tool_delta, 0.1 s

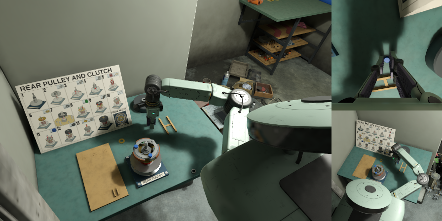R -12 827 724, 0 100 -1, -21 1 98, 13. Base. Camera 1699, 5 71 71, 100 -7 0

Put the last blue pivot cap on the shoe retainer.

R501498495500500500487
